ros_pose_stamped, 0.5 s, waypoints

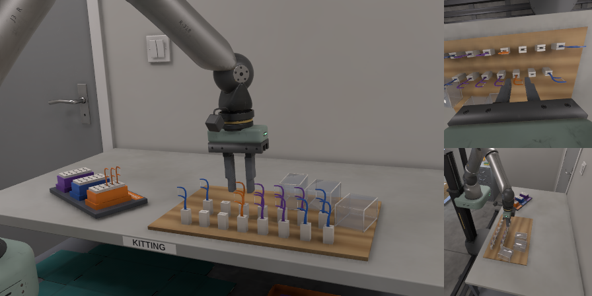R 451 -309 75, 0 -3 -100, -2 100 -3, 29. Base. Camera -343 -639 359, 88 41 -23, 41 -91 -5
pose: {position: {x: 0.4507, y: -0.3089, z: 0.0748}, orientation: {x: -0.009, y: 1.000, z: -0.016, w: 0.001}}
gripper: {position: 0.0287}
base: {forward: 0.0000, left: 0.0000, turn_left: 0.000}

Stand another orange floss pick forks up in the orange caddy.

pose: {position: {x: 0.4507, y: -0.3089, z: 0.0768}, orientation: {x: -0.009, y: 1.000, z: -0.021, w: 0.001}}
gripper: {position: 0.0177}
